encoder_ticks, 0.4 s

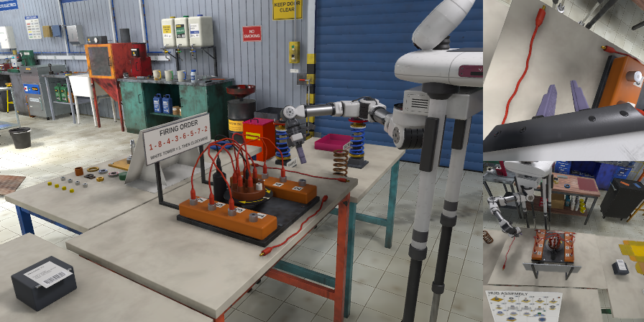R joints 44 95 -91 95 116 -101 9, 682 45 103, -42 6 -91, -62 71 34, 28. Torso joints 621. Base. Camera -292 1429 662, 67 -68 -31, -72 -69 -4
2553,3126,1014,3132,3373,896,2145,28,621,0,0,2048

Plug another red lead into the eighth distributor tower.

2584,3211,892,3157,3472,886,2236,28,621,0,0,2048
